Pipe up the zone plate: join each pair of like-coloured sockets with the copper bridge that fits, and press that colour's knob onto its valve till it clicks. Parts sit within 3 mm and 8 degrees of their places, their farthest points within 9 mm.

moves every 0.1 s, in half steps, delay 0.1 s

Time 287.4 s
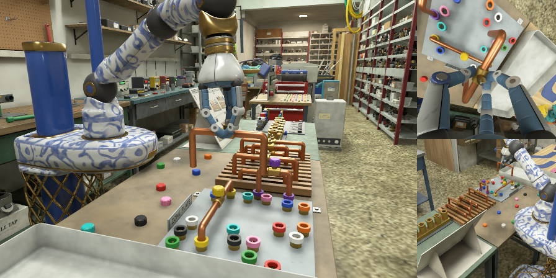C514 R504534387505599485468488406011t500471646i506503646m496502646e464472468

R473564430
R478574441496500499500
R483574454e504544466
R486568464e503544471
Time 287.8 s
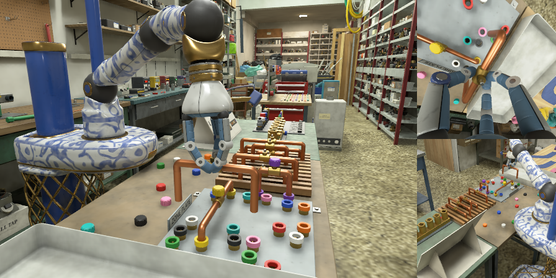C514 R498547374506599485468487406011t500471646i506503646m496502646e463479459

R491548474
R494528484
R496512495
R498502499
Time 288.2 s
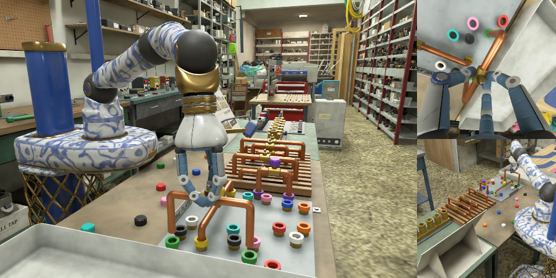C514 R496558368506599484468487406011t500471646i506503646m496502646e463487453

hold
hold
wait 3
R502502501
R503504502499500502500
